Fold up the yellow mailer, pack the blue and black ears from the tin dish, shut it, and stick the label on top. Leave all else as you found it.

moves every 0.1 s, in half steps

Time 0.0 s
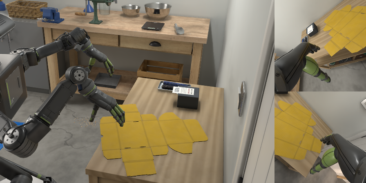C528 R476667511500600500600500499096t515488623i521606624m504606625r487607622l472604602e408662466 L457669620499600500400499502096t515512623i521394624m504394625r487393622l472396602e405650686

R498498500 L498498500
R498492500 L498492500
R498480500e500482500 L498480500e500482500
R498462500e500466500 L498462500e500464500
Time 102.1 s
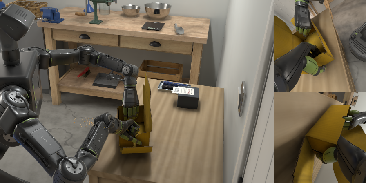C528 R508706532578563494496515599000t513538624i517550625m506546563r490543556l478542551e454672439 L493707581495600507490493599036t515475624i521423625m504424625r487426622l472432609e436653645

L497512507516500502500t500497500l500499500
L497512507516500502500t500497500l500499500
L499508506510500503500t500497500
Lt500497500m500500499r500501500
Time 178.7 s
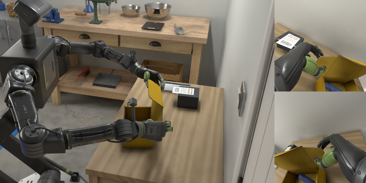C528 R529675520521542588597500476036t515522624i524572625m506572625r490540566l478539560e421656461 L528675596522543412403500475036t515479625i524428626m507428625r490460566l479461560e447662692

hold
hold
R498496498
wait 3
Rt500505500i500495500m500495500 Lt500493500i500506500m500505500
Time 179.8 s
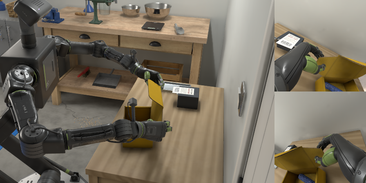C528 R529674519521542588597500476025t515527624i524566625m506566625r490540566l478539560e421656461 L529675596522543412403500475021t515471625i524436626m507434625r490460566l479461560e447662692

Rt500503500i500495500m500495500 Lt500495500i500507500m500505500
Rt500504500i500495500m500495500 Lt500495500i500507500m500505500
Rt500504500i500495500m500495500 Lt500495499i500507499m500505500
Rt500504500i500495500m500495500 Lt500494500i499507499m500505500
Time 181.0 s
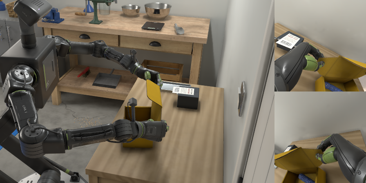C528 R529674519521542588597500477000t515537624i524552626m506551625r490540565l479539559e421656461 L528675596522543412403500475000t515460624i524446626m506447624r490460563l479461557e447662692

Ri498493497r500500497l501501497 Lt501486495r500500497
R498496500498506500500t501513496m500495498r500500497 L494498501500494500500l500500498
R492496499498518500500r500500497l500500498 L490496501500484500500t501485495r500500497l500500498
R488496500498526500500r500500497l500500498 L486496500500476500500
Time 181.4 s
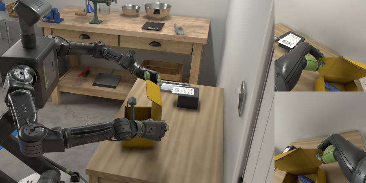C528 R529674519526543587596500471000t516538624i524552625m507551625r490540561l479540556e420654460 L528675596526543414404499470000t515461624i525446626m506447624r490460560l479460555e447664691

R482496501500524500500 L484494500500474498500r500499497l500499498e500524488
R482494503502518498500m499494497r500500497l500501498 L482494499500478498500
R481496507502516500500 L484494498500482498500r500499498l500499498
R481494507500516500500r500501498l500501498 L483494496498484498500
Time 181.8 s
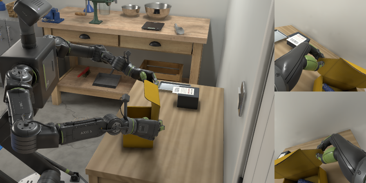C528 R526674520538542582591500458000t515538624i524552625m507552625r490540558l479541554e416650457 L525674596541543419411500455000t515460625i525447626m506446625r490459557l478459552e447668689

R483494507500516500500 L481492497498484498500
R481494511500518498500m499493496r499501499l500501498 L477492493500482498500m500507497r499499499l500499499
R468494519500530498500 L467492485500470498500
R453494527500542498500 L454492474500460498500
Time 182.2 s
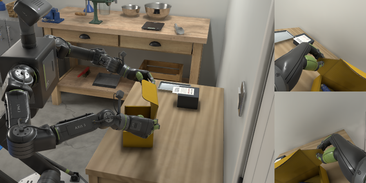C528 R521673521551543575583500444000t515539624i524552625m507553625r490541557l478542552e412655457 L521673595554542427419501441000t514460624i525447626m506445625r490458556l478458551e449673684

R447492538501544496500t502511496m499492496r500501499 L446494461497458496500e537536410
R450494546501540494500 L449496453497462496500t503487495i496511496r500499500e538530399
R457500553501532494500 L456502448499468496500
R464504558501522496500 L464506447499476496500e516532403
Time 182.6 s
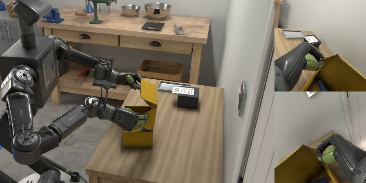C528 R512672527572540556562497422000t516538624i524553625m507550624r490542556l478542551e416664461 L512672588573540445439502421000t515461625i524446626m506448624r490458556l478458551e455680665

R474508556502514498500t501513495m499496498r500501499 L472508447499486496500t502485494i498510496m500503498e504536415
R480510554501510496500 L481508450499492496500e500528429
R484512545 L484512460502498498500
R487514536500496500500 L487512469502504498500t497483494i497514495
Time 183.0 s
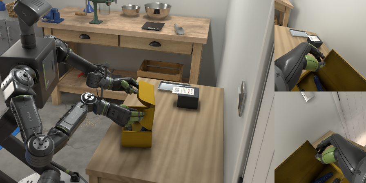C528 R508673534580536548553496415006t519535624i524557627m507555626r490543556l478542551e423672467 L508674580580537453449503414005t518463625i525441627m507444625r490457556l478458551e456685650

R484520527500492500500t497515495m499491496 L485518478502508498500
R477528522500488498500 L478526485502512498500e480524505
R474536516499488496500 L474534490501512496500e467540509
R473538512499490492500 L475538492503510492500e459546510
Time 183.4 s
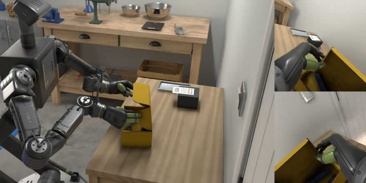C528 R504676535581533549553494416008t518535625i525560627m507556626r490543556l478542551e419674467 L504677579582533453448505415007t517464625i526439628m507444625r490457556l478458551e452690650

R476542503499492490500 L476540500503508490500e454546517
R477542495499492490500 L475542508502508488500e449544528
R480544491499494490500e452518489 L480542513502508488500e448540532
R485542492501494490500i497486495e453526497 L486540512503506490500e449536528
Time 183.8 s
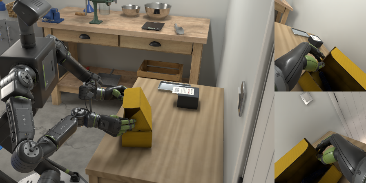C528 R499683533583525550554488416005t514536624i525557627m507554626r490543556l478542551e410677464 L499684582584525451448511415004t513463625i526442627m506445625r490457556l478458551e442699655

R492532497499496494500e469518498 L491528505503506493500e466522517
Re488506500 Lt504485495i495516494m500505498
hold
Rt502514495m499493497
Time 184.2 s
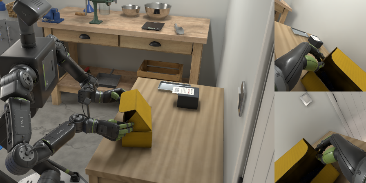C528 R498686532584521550554486417004t515536624i526555626m507553625r490543556l478542551e407679465 L497687583584522451447513416002t514462625i524444627m507446624r490457556l478458551e437702657

Rt502512496i497491497m499494497 Li497513495m499504499
Rt500505499i499497499m500498499 Lt502487496m499503499
Rt499500500i500501500m500501500 L502504498t501488496i498512495m499502499
Rt499498500i500503500m500504500 Lt501489497i498512496
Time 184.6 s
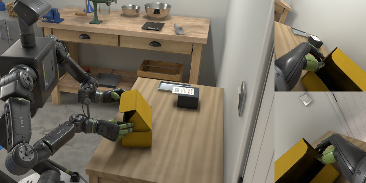C528 R498687532584522551554486417005t516534625i526556626m507553625r490543556l478542551e407679465 L497687583584522451447513416003t514463625i524444627m506446625r490457556l478458551e437702657

Rt499496499i500505499m500506500 Li498511496
Rt500485499i500515499m500518500r500499502l500500502 Lt501489497m500501500
Rt500478500i499526498m500522500r500498506l501498505 Lt501490497
Rt500484500i499520499m500520500r500499504l501497505
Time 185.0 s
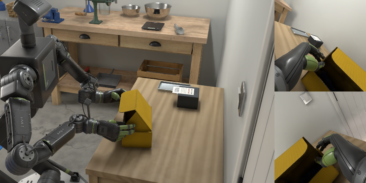C528 R498687533583523551555487417035t515521624i526572626m507569625r490541558l478541553e407679465 L498687583584522450447513416003t515463625i525444627m506447625r490457556l478458551e437702657

Ri498509500r500499507l501498505 Ll501501500
Rl500500503 Lt500490497
Rr500499504l500500502 Ll501501501
Ri499499500r500500502l500500502 Li497510497r500500501
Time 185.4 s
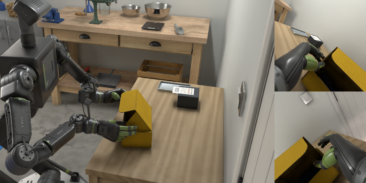C528 R498687532583523551555487417053t515513624i524581625m507580625r490540565l479539559e407679465 L498687583584522450447513416003t515463625i525444627m506447625r490457557l478459552e437702657

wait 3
R498498502
hold
R492498501
R484498500e487502496
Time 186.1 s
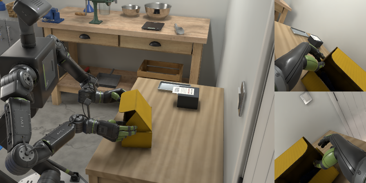C528 R498687532583523551555487417053t515513624i523581625m507580625r490540566l479539560e406679465 L498687583584522450447513416003t515463625i525443627m506447625r490458557l479459552e437702657

R471494496e471504492
R462490489e460498488
R465484467e450474475
R479476440e442448462
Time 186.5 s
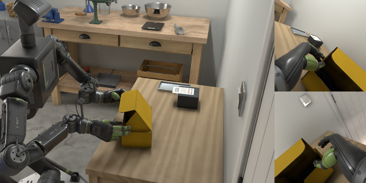C528 R491686529583523551555487417053t515513624i523581625m507580625r490540566l479539560e398677462 L498687583584522450447513416003t515463625i525443627m506447625r490458557l479459552e437702657

R494462418e441422456
R505450410498498500500e449394455
R516448441485484510500e472376462
R524452482471470522500
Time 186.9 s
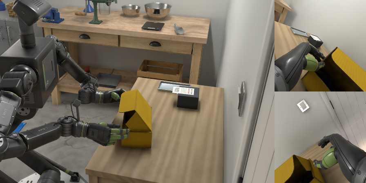C528 R491677513579528554559485421053t515513624i523581625m507581625r490540566l479539560e388656453 L498687582584522450447513417003t515463625i525443627m506446625r490458557l479459552e437702657

R523458503467466525500
R519462507469470523500
R517468508473472520500
R517470508475474520500
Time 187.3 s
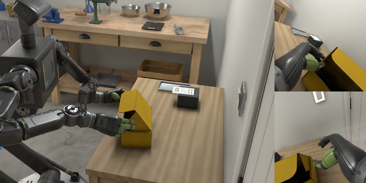C528 R495671514559553561579481441053t515513624i523581625m507581625r490540566l479539560e389644451 L498687583584522450447513417003t515463625i525443627m506447625r490458557l479459552e437702657

R515472508475474520500
R516470510473472520500
R518468514469468523500e560536511
R521466517465462525500e588540521
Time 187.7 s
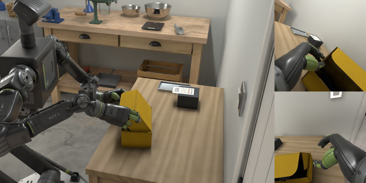C528 R498665515537572558591484462053t515513624i523581625m507581625r490540566l479539560e397651453 L498687583584523450447513417003t515463625i525443627m506447625r490458557l479459552e437702657

R522462523462458528500e612534532
R520464527460456530500
R519468548458458530500
R517472574456464531500
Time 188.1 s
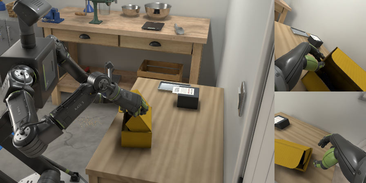C528 R502659520504591541600499495053t515513624i523581625m507581625r490540566l479539560e423655462 L498687582584523450447513416003t515463625i525443627m506447625r490458557l479459552e437702657

R513480601456470531500
R507490620458474530500
R505498629458476528500e603430610 L498502500
R504500627460478528500e581402611 Le498498502
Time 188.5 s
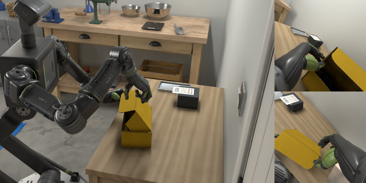C528 R503658543476597509597523512053t515513624i523581625m507581625r490540566l479539560e451644484 L498687583584523450447513417003t515463625i525444627m506447625r490458557l479459552e437702657

R503498589471486520500e548420582
R500498538
hold
R497500494
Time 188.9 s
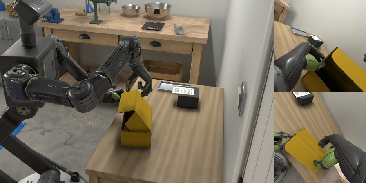C528 R504657554467594494593534515053t515513624i523581625m507581625r490540566l479539560e457633495 L498688583584523450447513417003t515463625i525444627m506447625r490458557l479459552e437702657

hold
hold
R493528509500502498500
R488556514499504496500
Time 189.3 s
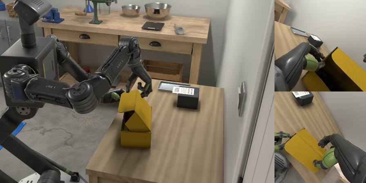C528 R503660555467594495593533514053t515513624i523581625m507581625r490540566l479539560e457635494 L498688583584523450447513417003t515463625i525444627m506447625r490458557l479459552e437702657

R486554512
R486532504
R490514501
R496504501
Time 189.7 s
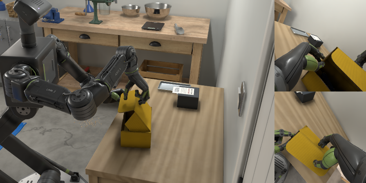C528 R501668556469595495594532513053t515513624i523581625m507581625r490540566l479539560e456640492 L498688583584523450446513417003t515463625i525444627m506447625r490458557l479459552e437702657

hold
Ri501499500
R496502501500500500500 Lt500493498i498508497
R492504499501500494500 Lt500498499i499503499
R486508500502500486500 Lt500501500i500499500m500499500
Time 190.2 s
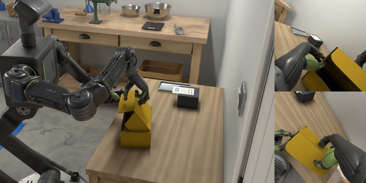C528 R501669556471595496595530513053t515513624i524581625m507581625r490540566l479539560e456640492 L498688583583523450446513417003t515464625i525444627m506447625r490458557l479459552e437702657

R478516501503500477500 Lt500503500i500496500m500496500
R472520500504500475500 Lt501504500i500494500m500494500
R478516501504498483500i500498500 Lt501515499i500483499m500484501r500501504l500501503
Lt500513499i499485498m500485501
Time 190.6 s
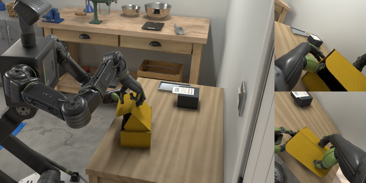C528 R498672556486599499598514514053t515513624i524581625m507581625r490540566l479539560e452644486 L498688582583523450446514417017t515470625i525436627m506439625r490458558l479459553e437702657

L492498503t500509499i499491498
Rm499499500 L485498506t500502500i499499500r500500502l501502503e483516496
Re500494500 L469494509r500500502l501502503e467528497
R494500501500500498500 L460490516i500502500r500500502e458530500
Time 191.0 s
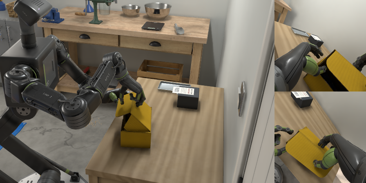C528 R498672556486599499598514514053t515513624i524581625m506580625r490540566l479539560e452644485 L495688583583523450446513417035t515478625i524428626m506429626r490459562l479462557e434705657

R494502501502500486500 L465482539r500500502l500500502e457518524
R492508501504500471500i500498500 L481476565r500500502e469500553
R490510499505500463500m501500500 L499462587r500500502e487478577
R490512499505500463500i500498501 L512454595504500499500l500499501e497460589
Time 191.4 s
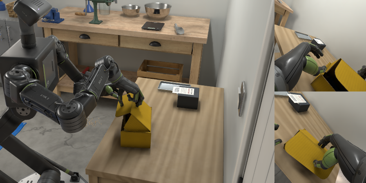C528 R497673556504600501599495514052t515513624i524580625m506580625r490540566l479539560e448646481 L490683596583523450446513417034t515478625i524429625m506429626r490459565l478462559e427706667

R492514501504500461500 L539468587527504494500r500501501e507440600
R494516501506500457500 L565490573553510490500r500501501e511424603
R496516499506500457500i499499500 L579504567567512488500e510418596
R496516499506500457500 L580506565571512490500e504418582
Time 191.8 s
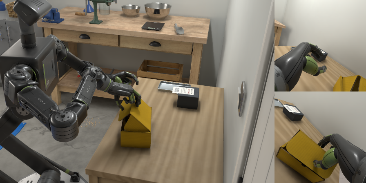C528 R497676556534594505593466513052t515513624i524579626m507580625r490540566l479539560e442652476 L503680612582534454443542430034t515478625i524429625m506429626r490460566l478461559e429691688

R496516501506500455500 L578506565571512490500e500422569
R498516500506498455500 L578504563569514490500e498428555
R500518500506498455500i500500499 L578508563569514490500e498436543
R500516500506500457500t501501501 L578508563569514490500e501442532
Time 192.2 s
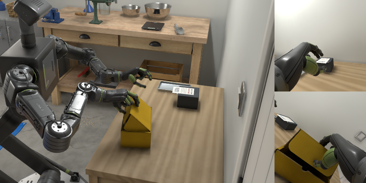C528 R498678556562578509577437511052t515513624i523580626m507580625r490540566l479539560e436662473 L520682627581548467443575466034t515478625i524429625m506429626r490460566l478461559e429675700

R498510500504500473500i501500499 L577512559569514490500
L575518554565512486500
L570548536543506478500
R500500500500500498500 L563576515518502471500e523560452
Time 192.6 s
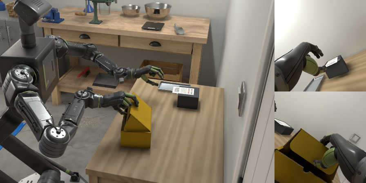C528 R498679556571570510569429510052t515513625i524581625m507580625r490540566l479539560e434666472 L537687639585549482451587506034t515478625i524429625m506429626r490460566l478461559e431671701

L538566498505502477500
Ri500498500 L513528494
Rt501500499
Ri500498501
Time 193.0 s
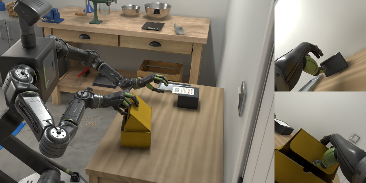C528 R498679556571570510569428510052t515513625i524581625m507580625r490540566l479539560e434666472 L542696639590541483460591508034t515478625i524429625m506429626r490460566l478461559e433678696

hold
hold
Ri500497500 L498498498
L497496496
hold
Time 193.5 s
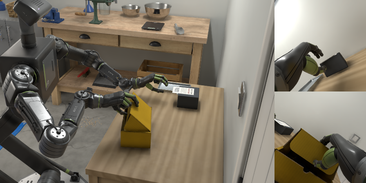C528 R498679556571569510569428510053t515513624i524581626m507580625r490540566l479539560e434666473 L542696638590541483460591508034t515478625i524429625m506429626r490460566l478461559e433678696

hold
hold
R494506501501502496500
R488514502501502494500i499497499
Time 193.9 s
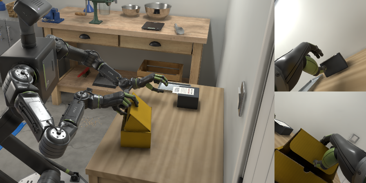C528 R498680556573568510568427509053t515513624i524581626m507580625r490540566l479539560e434667473 L542696638590541483460591508034t515478625i524429625m506429626r490460566l478461559e433678696

R484516502501502494500t500502501
R482514501500500498500
R482514501499500508500m499500500
R484510500498500514500i500496500 L498498500
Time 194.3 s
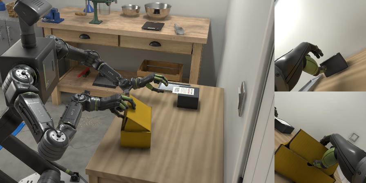C528 R494683557571570509569428508054t515513625i523582625m506581625r490540566l479539560e433669473 L542696638590541483460591508034t515478625i524429625m506429626r490460566l478461559e433678696

R486508500497500521500i500495500
R486506498496500527500t500503499i500497500m500498500
R484508500496500529500t500499499m500499500
R484510500496500529500i500497500
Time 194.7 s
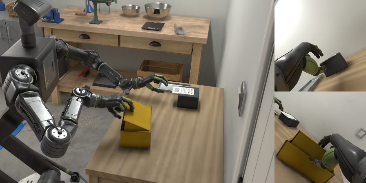C528 R491686557557582507581443510052t515515624i523582625m506581625r490540566l479539560e435667474 L542696638590541483460591508034t515478625i524429625m506429626r490460566l478461559e433678696

R486514500496500529500
R488518500496500527500m501499500
R490520499498500527500e510486503
R492522499498500525500i500497500e511488504
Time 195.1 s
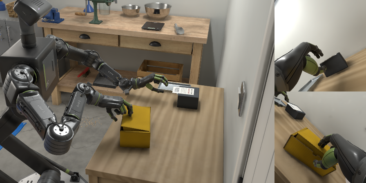C528 R489690557539592505591460511053t515513624i524580625m507582626r490540566l479539560e437664475 L542696638590541483460591508034t515478625i524429625m506429626r490460566l478461559e433678696

R496522499498500516500i500497500m500497500e505496503
R496522499499500508500
R496520499
R498518498m500496499
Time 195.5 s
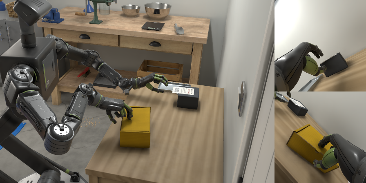C528 R488694557535593505593464512052t515513624i524579625m507582625r490540566l479539560e438664475 L542696638590541483460591508034t515478625i524429625m506429626r490460566l478461559e433678696

R498516498i500501500
R498510498497498507500
R498484498490478516500
R499454494485456524500m499494500
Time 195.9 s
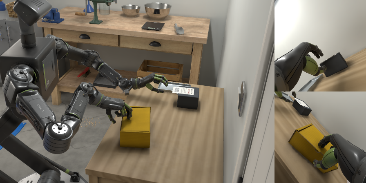C528 R488692557529596504593471524051t515513624i523580625m507579625r490540566l479539560e437662474 L542696638590541483460591508034t515478625i524429625m506429626r490460566l478461559e433678695

R505438479483444525500i501500500m499498500
R511444464483442525500i500501500m500501500
R518460447485444524500m500502500
R525470436485444524500m500502500
